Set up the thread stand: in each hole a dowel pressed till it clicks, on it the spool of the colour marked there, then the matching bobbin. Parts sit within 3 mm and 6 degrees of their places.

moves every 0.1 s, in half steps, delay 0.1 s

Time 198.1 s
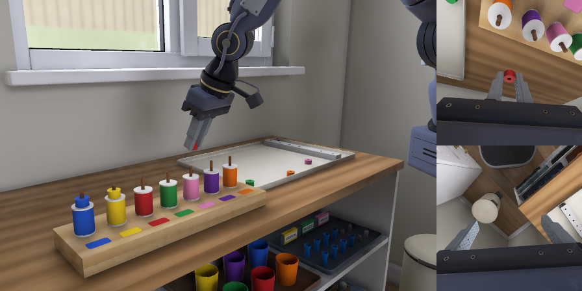C514 R649503486500600500400500492110e701410439 L482544427463591520454501411020e547427398

L456482401498462501500
L458482403500462500500
L460484403500462500500
L464488408500464500500
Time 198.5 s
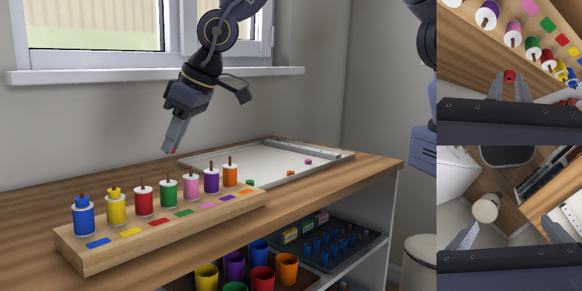C514 R649503486500600500400500492110e701410439 L474541409459591510477500403020e547427396

L472494419500468500500
L478500435500476500500
L482506454498482501500
L486510470498488501500
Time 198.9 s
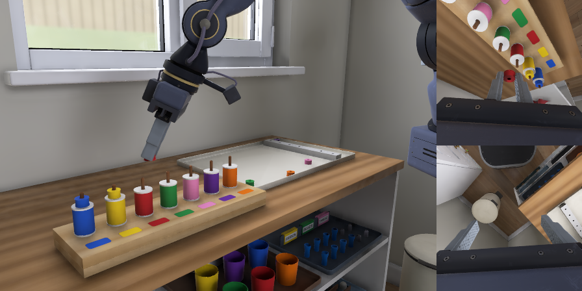C514 R649503486500600500400500492110e701410439 L468540394458591502497501400020e546429394

L490508485
L494506495
hold
hold
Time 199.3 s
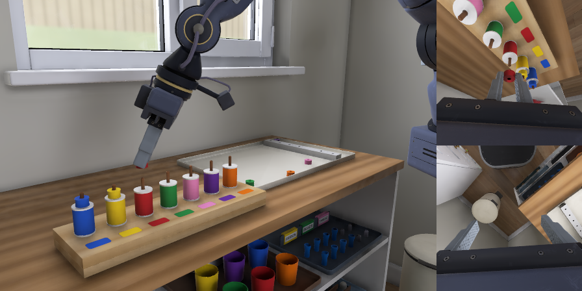C514 R649503486500600500400500492110e701410439 L466542391458591499501500400020e543431394

hold
L502506499
L502516499
L502520499
L503518500
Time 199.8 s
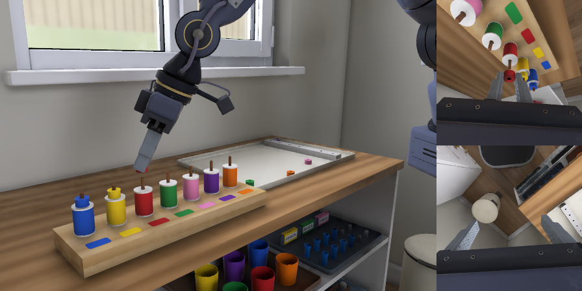C514 R649503486500600500400500492110e701410439 L466545391458591499501500400020e542432394

L502516499
L502518499
L502522499
L502522499
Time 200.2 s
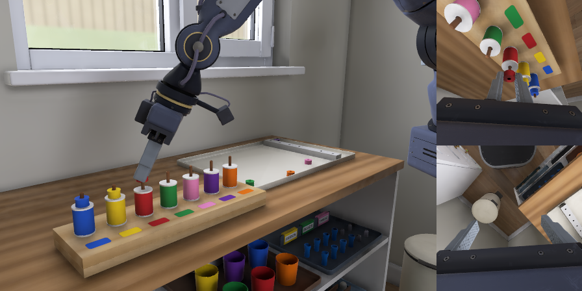C514 R649503486500600500400500492110e701410439 L466549391458591499501500400020e540434394

L502516499
L502508499
L502502499
hold
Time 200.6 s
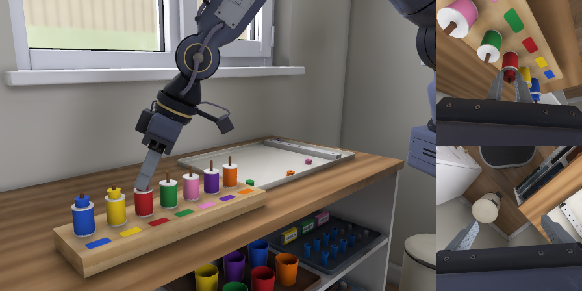C514 R649503486500600500400500492110e701410439 L466552391458591499501500400020e538437394

hold
L502500499500500500511
hold
hold
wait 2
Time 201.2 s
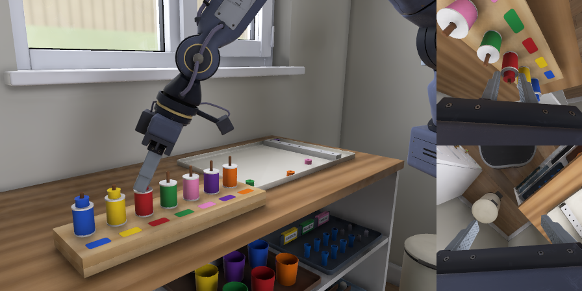C514 R649503486500600500400500492110e701410439 L466553391458591499501500400031e538437394

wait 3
L504476499
L507452503502498499500
L519436516500492497500
L536436533499484496500e542452541
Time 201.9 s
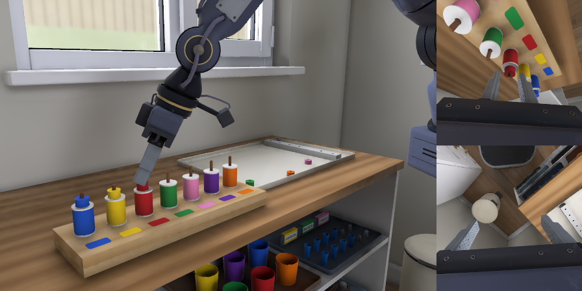C514 R649503486500600500400500492110e701410439 L466548392458591499502500400031e541434394

L554452555501476494500e545454559
L569474566501470492500e540464567
L575494574501470492500
L575502574501470492500
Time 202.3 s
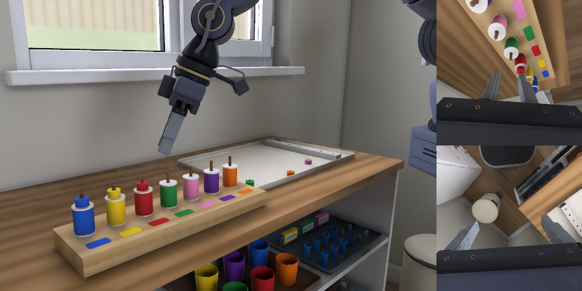C514 R649503486500600500400500492110e701410439 L476539402463593494517500401031e549425405

L576508579501472492500
L575508577503474493500
L575508577504474495500
L575508577504476495500
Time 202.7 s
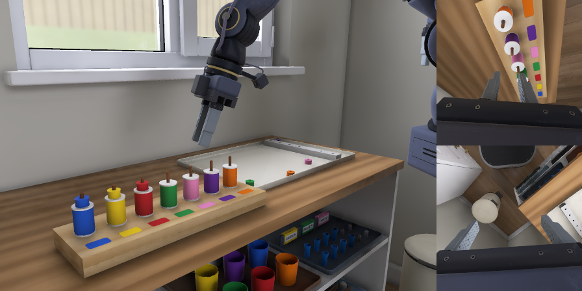C514 R649503487500600500400500492110e701410439 L492540418470594488537500407031e556422417

L577510580503478493500
L573516575503480493500
L570530571504482495500
L565544564505484497500
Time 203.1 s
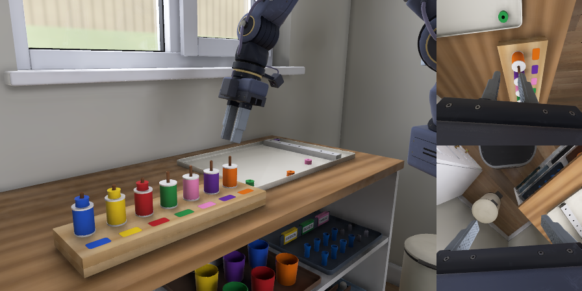C514 R649503486500600500400500492110e701410439 L507543435476596485551500414031e561421427

L548560547503490498500
L531572530502494499500e480546566
L514570512
L503556500
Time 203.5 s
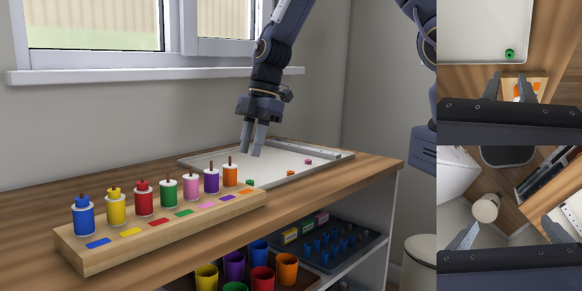C514 R649503487500600500400500492110e701410439 L517555445479596485558500419031e560427440

L500536497
L500522497
L502512499
L500506497
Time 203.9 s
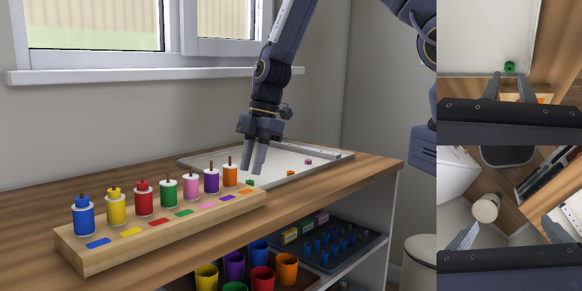C514 R649503486500600500400500492110e701410439 L517564446479597485559500419031e556434447

hold
hold
hold
L502508499
L502520499
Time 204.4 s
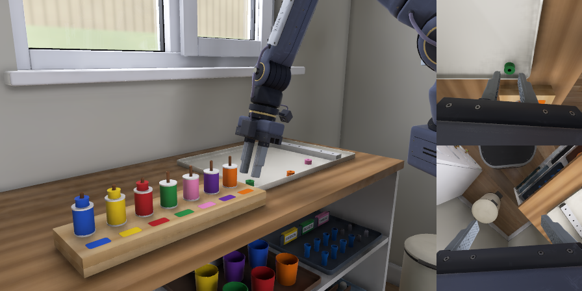C514 R649503486500600500400500492110e701410439 L517565446479597485558500419031e556435447

L502522499
L502516499500500500486
L502510499
L502508499
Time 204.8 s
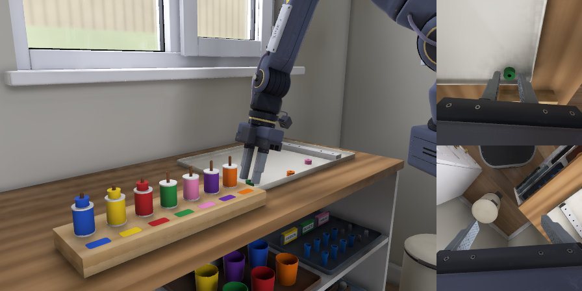C514 R649503487500600500400500492110e701410439 L517570446479597485558500419031e554439450

hold
hold
hold
hold
L502480499500500500496
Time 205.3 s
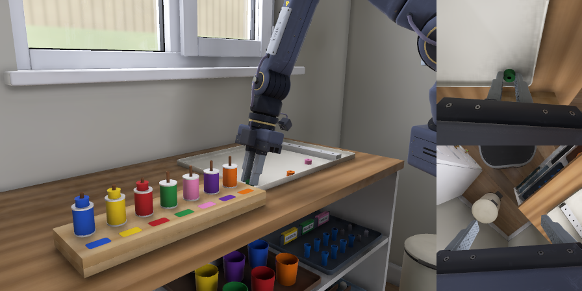C514 R649503486500600500400500492110e701410439 L517571446479597485558500419019e554440451

L502454499
L499426496500502500500
L494414487500504500500
L475414469500510500500
